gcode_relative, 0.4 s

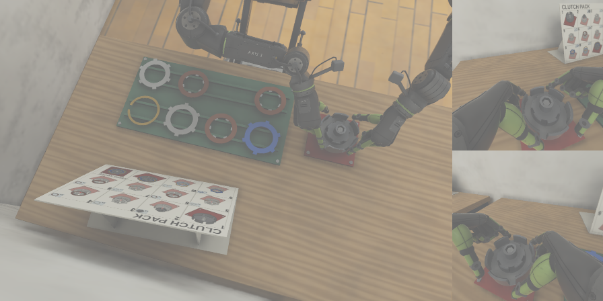R 488 259 56, -3 59 -81, 100 4 -1, 71, tips 14 -11 123, 14 106 124, 6 44 66, -10 41 59, -21 41 54. L 494 342 58, 1 -56 -83, -100 -1 0, 71, tips 13 15 122, 14 -100 125, 6 -44 67, -10 -41 59, -21 -41 53. Base. Camera 873 87 881, -29 -11 -95, -25 97 -3

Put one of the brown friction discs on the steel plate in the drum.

T1 G91 G1 X-0.6 Y-3.7 Z38.4 A0.0 B0.0 C0.0 S71.5
T1 M100 (index) 0.8 -1.9 0.3
T1 M100 (middle) 0.0 -0.2 5.5
T1 M100 (ring) 0.3 0.3 3.1
T1 M100 (little) -0.3 -1.6 3.2
T2 G91 G1 X-1.1 Y3.8 Z39.1 A0.0 B0.0 C0.0 S72.3
T2 M100 (thumb) 1.2 -1.4 0.5
T2 M100 (index) 1.2 -3.1 -1.7
T2 M100 (middle) 0.0 0.1 5.8
T2 M100 (ring) -0.6 -0.3 3.1
T2 M100 (little) 0.0 1.3 5.2
